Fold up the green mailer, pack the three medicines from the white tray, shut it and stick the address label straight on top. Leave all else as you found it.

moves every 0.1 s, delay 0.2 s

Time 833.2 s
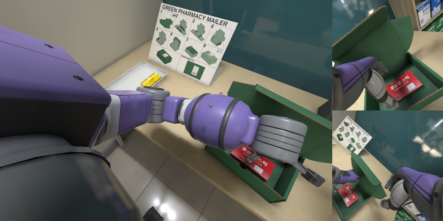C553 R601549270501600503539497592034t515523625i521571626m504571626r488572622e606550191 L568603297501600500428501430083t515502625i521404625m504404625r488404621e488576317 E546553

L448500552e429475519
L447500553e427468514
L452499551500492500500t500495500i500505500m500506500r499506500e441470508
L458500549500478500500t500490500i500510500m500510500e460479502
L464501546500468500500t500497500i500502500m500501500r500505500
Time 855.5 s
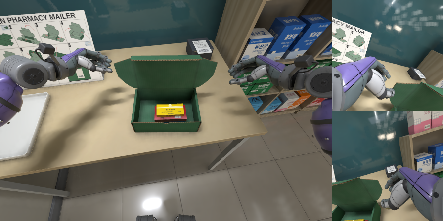C556 R556584344423562518523499597032t515523625i521570626m504570626r488571622e603579242 L448582356580556523529497404031t515476625i521430625m504430625r488429622e386557253 E500556

R485488535
hold
hold
hold
hold
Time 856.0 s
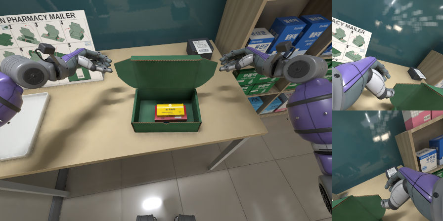C556 R552583358420555521528503596032t515523625i521570626m504570626r488571622e595582254 L448582356580556523529497404031t515476625i521430625m504430625r488429622e386557252 E500556

hold
R489500499 L511500500
R478500497501500499500 L522500499501500500500
R471500497502499499500 L528501499
R473500497t500504500i500496500m500497500r500497500 L526501499501499501500t500496500i500503500m500503500r500503500
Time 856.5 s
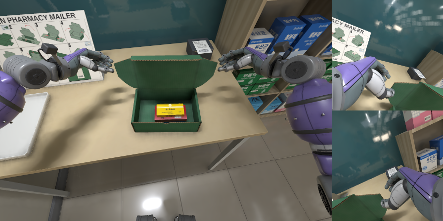C556 R549583358420556522528502596032t515523625i521570626m504570626r488571622e595582255 L451582356580556523529497404031t515476625i521430625m504430625r488429622e386558253 E500556

R483500498t500506500i500494500m500494500r500495500 L517500499t500494500i500505500m500505500r500505500
R494500499i500494500r500495500 Lt500494500m500506500r500505500
R499500500t500505500i500494500m500494500r500495500 Lt500495500i500505500m500506500r500505500
Rt500505500i500494500m500494500r500495500 L500500500t500495500i500505500m500506500r500505500
Rt500505500i500493500m500494500r500495500 Lt500495500i500505500m500506500r500505500
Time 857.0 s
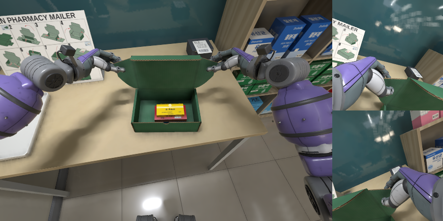C556 R540583357420556522527501596020t515529625i521564626m504565626r488566622e590585255 L460582355579556524530499405020t515470625i521435625m504436626r488434622e391564256 E500556

Rt500505500i500493500m500494500r500495500 Lt500495500i500505500m500506500r500505500
Rt500505500i500493500m500494500r500495500 Lt500495500i500505500m500506500r500505500
Rt500505499i500494499m500494499r500495500 Lt500495500i500505500m500506500r500505500
Rm500494499r500497500 Lt500499500i500505500m500505500r500503500
Rt501508498i499495498m500498499r500498499 Li500506500m500501499r500500499
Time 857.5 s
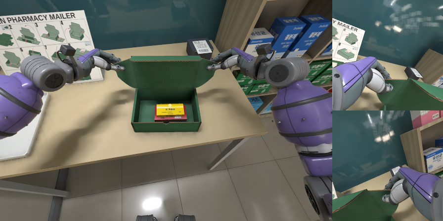C556 R540583357420556522527501596003t515536625i521554626m504555626r487558622e590585255 L460582355579556524530499405005t515464625i521443626m504445626r488442622e391564256 E500556

Rt502515495i499493497m500498498r500497499 Lt500493498i500502499m500503498r500502499
Rt502521492i499490496m500496497 Lt501484495i500505497m500505497
Lt502478492i499507496m501507497r500502499
Ri499489495m500494497r501497499 Lt502478491i499509496m501508496r500503499
Ri499488495
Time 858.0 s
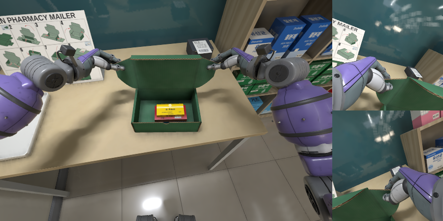C556 R540583357420556522527501596000t515539624i521551625m504554625r487556622e590585255 L460583355579556524530499405000t515461625i521448625m503446626r487443622e391564256 E500556

Lt502480492m500509496
Rm501495498
Lr501503499
hold
R500500498500501500500 L500501499500499500500
R499500491500508500500 L502501491500492500500
R497500484500515500500 L504501484500485500500
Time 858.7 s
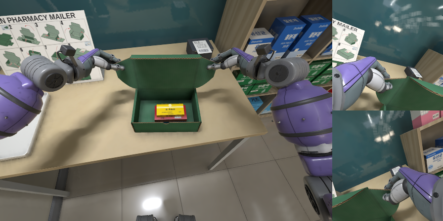C556 R540583357420556522527501596000t515538624i523551625m504553625r488555622e590585255 L460582355579556524530499405000t515460624i520448625m503446626r488444621e391564256 E500556

R494500480500519500500 L506501481500481499500
R491500481500520500500 L509501482500479499500
R488500484500520500500 L512500484499479499500
R484500485500521501500 L516500485499479499500
R481500487500521501500 L519500487500479499500
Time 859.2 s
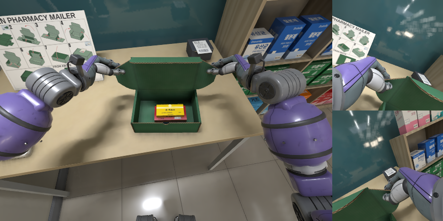C556 R539583351429557541550500587000t515539624i523550625m504553625r488556622e583593247 L461583350571556543552500415000t515460624i520448625m503446626r488444621e396575249 E500556

R479500490500520501500e462511496 L521500489500480499500e545530506
R477501493499519500500e473505504 L522500493500480499500e549526510
R476500496500519500500e478501511 L525500496500481499500t500481492i500510496m501506497e552522513
R472500499500519500500i497486494m500498499r500499500e475500518 L529501499500481499500e557518517
R470500502500517500500e475497524 L531501502500483499500t498482493e556512518
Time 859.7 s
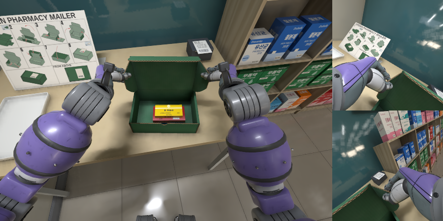C556 R533583345448556565578501562000t516539624i523552626m504551624r488553621e563600242 L467582344550556566580500440000t517459624i520445625m503448625r488446621e417591249 E500556

R475501503500510501500e483497518 L525501503500490499500t500481492i499514495e538506513
Ri498482493m500495497 L518501502
hold
R490502501
hold
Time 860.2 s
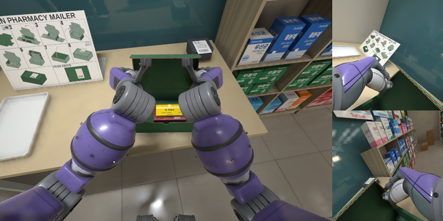C556 R526582346469556577593500537001t519542623i522560628m504556626r488552621e554599250 L474582345528556578594501465001t520457623i520439627m502442627r488446621e437596256 E500556

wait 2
R491501501499494501500 L508502501500506498500
R499502500499488501500e524498499 L500502500500511498500
R508502499500482501500t498512495i498484495m501494498 L492503498499517498500t498488495i500514496m502509497
R512502499500479500500t499504499i499495499m500498500 L488502498499521498500t499496499i500504499m501503499
R513501501499479500500t500499500i500502500m500502500r500501500e549489492 L486502500500521498500t500501500i500498500m499498500r500499500
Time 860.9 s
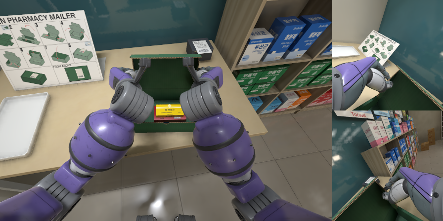C556 R526582346468556576592500539001t519542623i523560628m503556626r488552621e557599250 L474582345530556577593501464001t520456623i520438627m502442627r488446621e435596255 E500556

R514501504499480500500t500498500i500503500m500503500r500502500e549485495 L485502504500520499500t501502500i500497500m499497500r500498500
R515501505499482500500t500501500i500501500m500501500r500499500e545483496 L485501505499518499500t500499500i500499500m499500500r500501500
R511500504500487500500t501500500r500501500e531487497 L490500504500513499500t500501500m500499500r500499500
R507499503500492500500t500497500i500503500m500503500r500503500e519491499 L493498502500508500500t500503500i499497500m500497500r500497500
R504500502500495500500t499489501i499509499m500508500r500509500e512494500 L496499502500505500500t498512500i500493499m501491499r500491500
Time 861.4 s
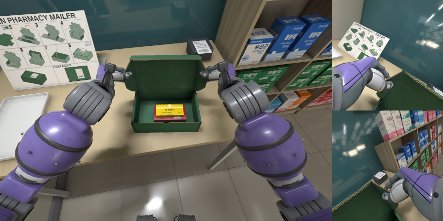C556 R533583346443557560573501568004t519541623i522562628m503557626r488553621e580594247 L467583345555556562575499434003t520457623i520437627m502441627r488445621e413588248 E500556

R505500501500496500500t498496501i499500499m500501500r500504500 L495499501500504500500t498505501i501501500m501499499r500497501
R511501493500497500500t498493501i499502499m500504500r500506501 L489501493500503500500t497508501i501499499m501497499r500494501
R518500483500497500500t498490500i500505499m500508500r500510501 L483500483500503500500t498510500i501495499m501494499r500490500
R522499477t498484500i500511499m500514500r500514500 L479500477t498516500i500488499m501488499r500490500e472481473
R520499478500498500500t498488500 L480500478500502500500i500491500r500489500e473480473
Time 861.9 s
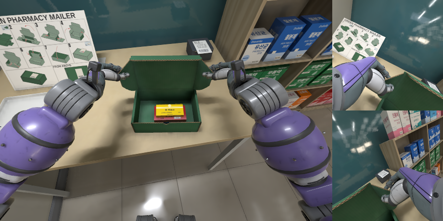C556 R537583346438556554566501575014t518534625i521564627m503561626r488560621e588590245 L463583345561556556568499426015t517466624i520435626m503437626r488439621e405584246 E500556

R512500487t499494500r499507500 L487500487i500496500
hold
hold
L500500500
hold
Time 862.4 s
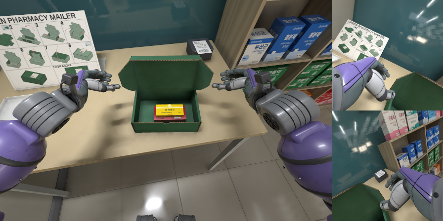C556 R544582338436556552563501577041t515519625i521575626m503575626r487575622e598585235 L456583336563556554566499424041t515481624i521425625m504425625r488425621e395577236 E500556

hold
Re491508497
Re479516495
R500501500e471521494
Re468520495
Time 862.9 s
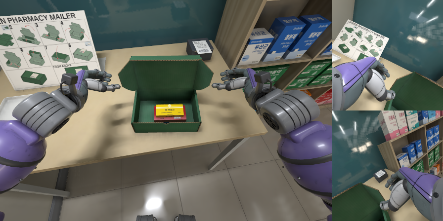C556 R544582338436556552564500577042t515519625i521575626m503575626r487576622e596586235 L456582336563556554566499425042t515482624i521425625m504425625r488424621e395577236 E500556

Re468518496
Re478512498
hold
hold
hold
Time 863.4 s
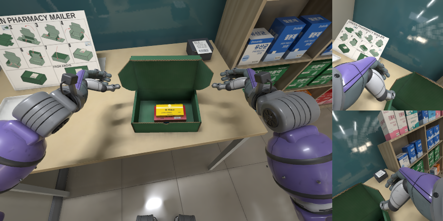C556 R544582338436556552563501577042t515519625i521575626m503575626r487576622e582595233 L456582336563556554566499425042t515482624i521425625m504425625r488424621e395577236 E500556

hold
R502502505503493505500t500497500i500503500m501503500r500503500 L498502506503506495500t500504500i500496500m500496500r500496500
R504503511505487510500t500496500i500504500m501504500r500504500 L496503511506513490500
R506503514506484513500 L494504514507516487500
R505503515507484514500 L494503514507515486500
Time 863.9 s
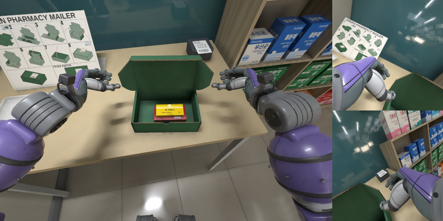C556 R545583339431552549559501581045t515517625i521577626m504577626r487577622e583594232 L456583338568552552561498421046t515483624i521423625m504423625r488422621e394576235 E500556

R505503515507485514500 L494504514506515486500
R505502514506486513500t500498500i500501500m500501500r500501500 L495503514506515487500t500502500i500498500m500498500r500498500
R504501514504488509500t500496500i500504500m500504500r500504500 L496501513505513491500t500504500i500496500m500496500r500496500
R503502514502490505500 L498501513503510495500
R501501513501491503500 L498501513501508498500
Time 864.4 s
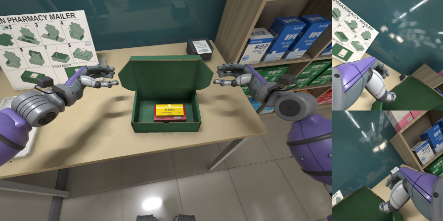C556 R546583346410529532534503594051t515514625i521580626m504580626r487580622e599584235 L454583344590528534537497407051t515486624i521420625m504420625r488419621e386563238 E500556

R500501512501491502500 L498501513501508498500
R499500515501490502500t500497500i500503500m500503500r500503500 L498500515501510499500t500503500i500497500m500497500r500497500e502473533
R497500518500488501500 L501501518500513500500e507480535
R496500521500486500500 L504501520499515501500
R488501520500483500500 L512502520499517501500
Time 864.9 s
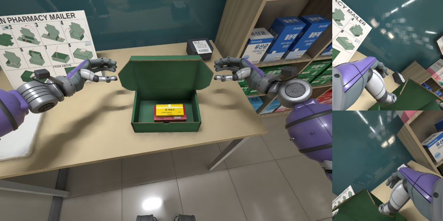C556 R546584352405525518519502598058t515511625i521584626m504584626r487584622e600581246 L454583350595523522523499403058t515490624i521416625m504416625r488416621e382547255 E500556

R479500517500481500500 L520500517499518501500
R478500506500485500500 L522501507499515500500
R482499495500491499500 L518500496500509500500
R485500488500496499500 L515499489500504500500
R485499487500498500500t500499500 L515498488500503500500
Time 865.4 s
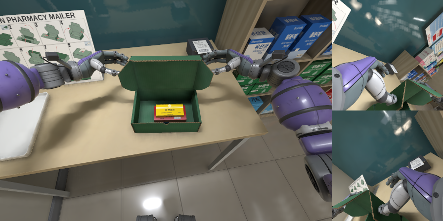C556 R538584358404524489489502599062t515509625i522586626m504586626r487586622e591579265 L461584356597524492492497400062t515492624i521414625m504414625r488414621e391541272 E500556

R483500491500498500500 L517500492500502500500
R482500495t501501500m500498500r501498500 L519501495t501498500i500501500m500502500r500502500
R481500498500501500500m500499500 L519500498500499500500t501496500i500502500m500501500
R481500498500504500500t502507500i499498500m500498499r500495500 L519500499500497500500t501490500i500505500m500502500r500505500
R486500499500504500500t502512500i499494500m500497499r500495500 L514500500500496500500t501485499i500507500m500504500r500505500
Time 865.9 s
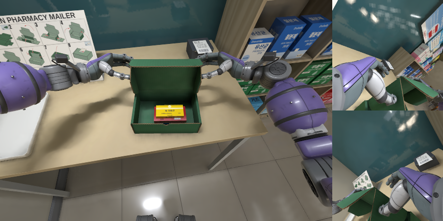C556 R530583354404525485485502599062t514508624i522586626m504585626r488585622e590581264 L470583352596524488489498401061t515491624i521415625m504415625r488415621e391542273 E500556

R491500499500504500500t502516498i499491499m500495499 L509500500500496500500t501482498i500509499m500506499r500505500
R495500500500503500500t501506500i500497500m500498500 L505500500500497500500t501492499i500504499m500503499
R496501500500503500500t500503500i500496500m500495500r500496500 L504500500500497500500t500498500i500503500m500504500r500507500
R497501500500503500500t500501500i500496500m500495500r500493500 L503500500500497500500t500501500i500502500m500504500r500507500
R497501500500503500500t500502500m500495500r500493500 L504500500500497500500t500500501i500503500
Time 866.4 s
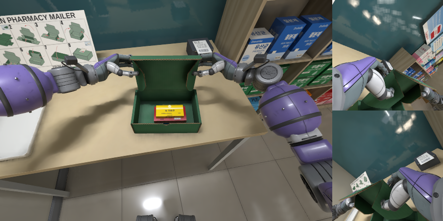C556 R524583353404525491491502600042t515522624i521579625m504580625r488580622e589583262 L475583353597524493494498400037t516474623i521424625m504421624r488421621e392544273 E500556

R498500500500503500500t500503500i500496500m500496500r500494500 Lt500499500m500503500r500503500
R498499500500502499500t500503500m500496500r500496500 L501499500500498501500t500498500i500502500
R499499501500502498500t500503500i500497500r500497500 L500499500500497502500t500498500i500502500m500503500r500502500
R500499501500503498500t500504500i500497500m500497500r500497500 L500499500500497502500t500498500i500502500r500502500
R500499500500503498500i500497499m500497500r500497500 L500499501500498502500i500502500
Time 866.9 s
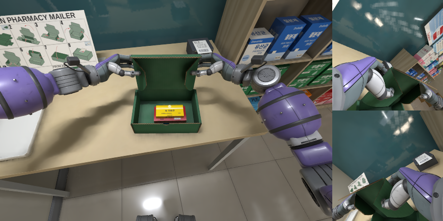C556 R523583353403525494495502600033t515525624i520573625m504573625r488571622e590583260 L476583353597525497497497400033t515474623i521427625m504425625r488429621e391545272 E500556

R500499500500502498500t501504499i500497499m500497500r500497500e506495499 L501499501500498502500t500498500i500503500m500501500r500502500
R500499501500502498500t501504499i500496499m500497500r500498499 L501498500500497502500m500501500
R500498501500502498500t501506499r500498499 L500498500500497502500t501497500m500502500r500502500
R500498500500503498500t501507499i500496500 L500499500500498502500t502496500r500501500
R500498500t501509498m500498499 L500499501501498502500i500503500
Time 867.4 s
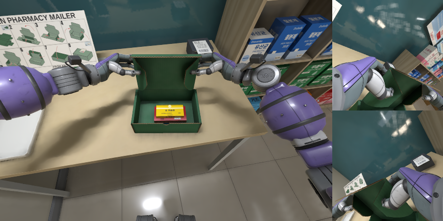C556 R524583354404529498499502600028t515527624i520570625m504569625r488568622e592582260 L476583353596528501502497400030t514473623i521429625m504428625r488430622e390544271 E500556

R500499500500502499500t501509498i500495499m500496499 Lm500501500r500502499
Rt501509498i500494499m500495499 Lt501496499i500503499m500502500
Rt501509498i500493498r500498500 L499499500t501495499i500503499
Rt501510498i500493499m500495499r500499500 Lt501494499m500502500
Rt501511497i500492498m500495499r500499500 Lt501493499i500503500
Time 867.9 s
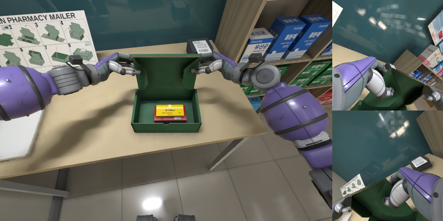C556 R523582354405531502502502600020t515532623i520567625m504567625r488567621e593581259 L476583353595531504505498400027t515472624i521430625m504430625r488431621e390545271 E500556

Rt501510497i500492498m500495499r500498500 L500500500t501492499i500504500m500502500
Rt501509497i500492498m500494498 Lt501491498i500505499m500503499
Lt501491497i500507498m500504499
Rt501508498m500496499r500499500 Lt501490497i500507498m500505499
Rr500499500 Lt501491497
